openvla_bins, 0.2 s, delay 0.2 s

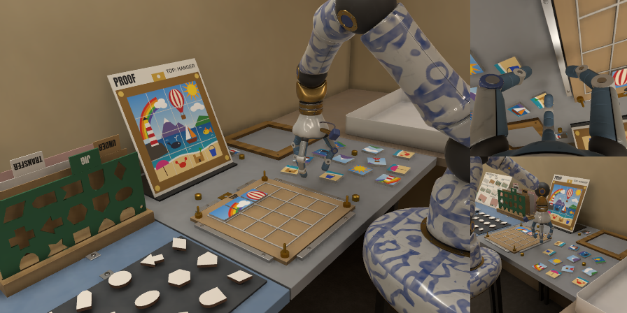R 198 27 1091, 5 93 37, -100 4 2, 62, tips 0 -39 147, 34 20 147, -33 19 147. Base. Camera 1321, -6 -93 -37

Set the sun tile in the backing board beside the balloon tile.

167 120 143 128 130 129 112 128 128 128 128 128 128 128 128 128 128 128 128
